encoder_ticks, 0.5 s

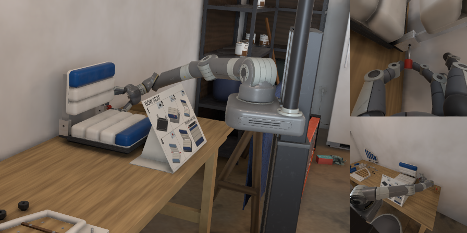R joints 63 94 56 37 -11 72 -97, 763 -385 83, 71 56 -43, 58 -12 81, 14, tips 0 -21 175, 30 95 176, 0 17 177, -30 101 175. Torso joints 765. Base. Camera 134 1715 679, 13 -95 -28, -99 -16 7
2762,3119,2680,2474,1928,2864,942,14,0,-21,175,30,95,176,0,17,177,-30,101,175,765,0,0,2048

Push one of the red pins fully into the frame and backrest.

2735,3116,2664,2448,1918,2887,965,0,0,0,166,30,95,176,0,-15,160,-30,109,170,765,0,0,2048
